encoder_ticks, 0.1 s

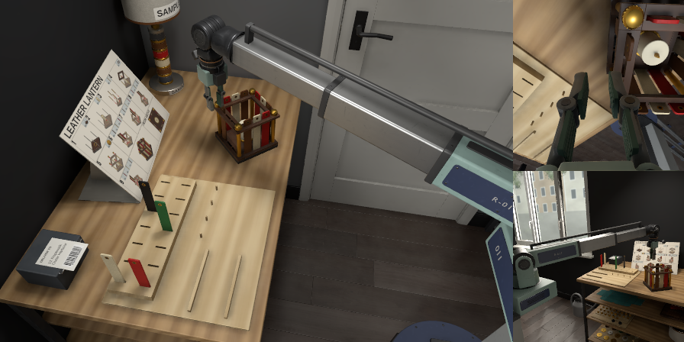R joints 27 95 245 245 0 -94 16, 893 -435 204, 0 0 -100, -68 -73 0, 22. Torso joints 626. Base. Camera 604 458 917, 12 -66 -74, -98 -19 1
2359,3124,245,245,2047,975,2228,22,626,0,0,2048

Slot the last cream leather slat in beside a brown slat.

2310,3127,237,237,2047,971,2212,22,626,0,0,2048
